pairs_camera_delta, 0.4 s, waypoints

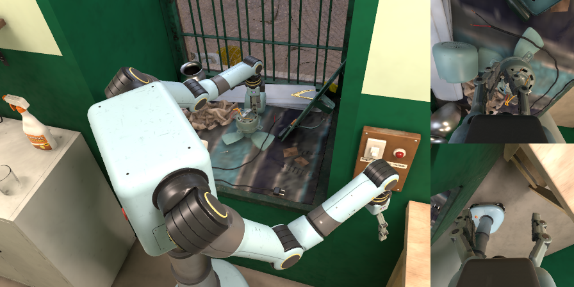R 455 235 1201, 12 67 73, 43 63 -65, 104. L 176 -156 1760, 13 67 73, -11 75 -66, 10. Camera 1342, -12 -67 -73

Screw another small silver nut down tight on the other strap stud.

R: position x=+0 y=+0 z=+0 | L: position x=+0 y=-4 z=+4 rotation rx=-4.0 ry=-21.7 rz=-23.7 grip=+6
